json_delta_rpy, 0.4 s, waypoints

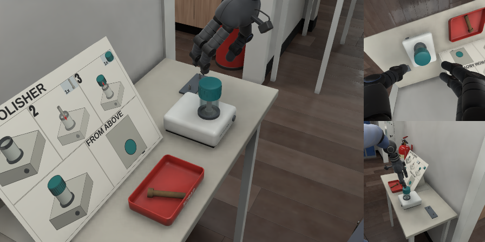R 597 100 1085, 27 18 -95, -5 98 17, 80, tips 0 -52 177, 15 50 178, -15 50 178. Camera -1 685 1566, 61 -48 -63, -62 -78 0

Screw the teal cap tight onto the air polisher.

{"arm": {"position": {"x": -6.6, "y": -5.1, "z": 22.0}, "rotation": {"roll": 4.0, "pitch": -10.0, "yaw": 3.9}, "thumb": {"thumb_x": 0.0, "thumb_y": -0.1, "thumb_z": 0.7}, "index": {"index_x": 0.0, "index_y": 0.1, "index_z": 0.1}, "middle": {"middle_x": 0.0, "middle_y": 0.1, "middle_z": 0.1}}}
